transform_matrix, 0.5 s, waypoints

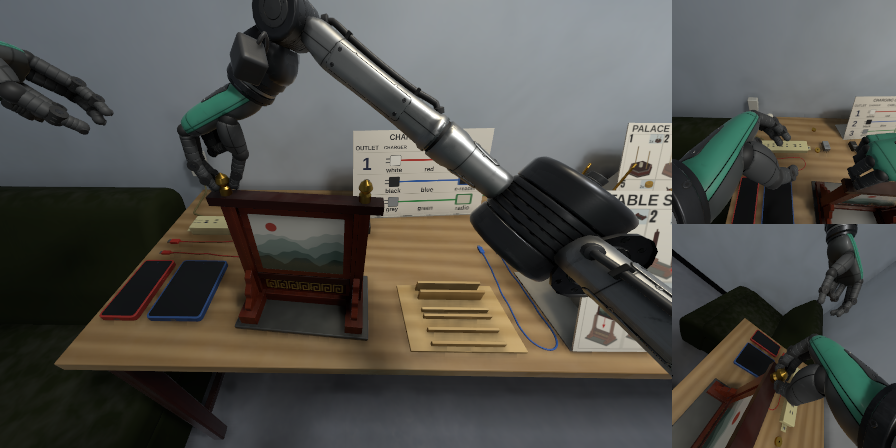R 481 169 1098, 3 8 -100, 0 100 8, 6, tips 14 35 124, 23 59 125, 6 52 124, -10 43 56, -22 41 51. L 504 338 1183, 16 -62 -76, -97 -25 0, 38, tips 15 -20 125, 24 -73 126, 6 -73 125, -10 -40 66, -21 -39 60. Base. Head 0 30. Camera 159 0 1276, 78 0 -63, 0 -100 0
right matrix: -1.000 0.002 0.026 0.481 0.004 0.997 0.083 0.169 -0.026 0.083 -0.996 1.098; gripper: 0.006; thumb: 0.014 0.035 0.124; index: 0.023 0.059 0.125; middle: 0.006 0.052 0.124; ring: -0.010 0.043 0.056; little: -0.022 0.041 0.051
left matrix: 0.190 -0.968 0.164 0.504 -0.741 -0.251 -0.623 0.338 0.644 -0.003 -0.765 1.183; gripper: 0.038; thumb: 0.015 -0.020 0.125; index: 0.024 -0.073 0.126; middle: 0.006 -0.073 0.125; ring: -0.010 -0.040 0.066; little: -0.021 -0.039 0.060
base: 0.000 0.000 0.000
head: -0.001 0.524

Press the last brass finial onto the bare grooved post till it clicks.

right matrix: -1.000 0.002 0.022 0.471 0.004 0.997 0.076 0.164 -0.021 0.076 -0.997 1.118; gripper: 0.016; thumb: 0.014 0.028 0.124; index: 0.024 0.067 0.125; middle: 0.006 0.062 0.125; ring: -0.010 0.042 0.058; little: -0.021 0.041 0.052
left matrix: 0.191 -0.968 0.163 0.505 -0.741 -0.251 -0.623 0.338 0.644 -0.002 -0.765 1.183; ring: -0.010 -0.041 0.066
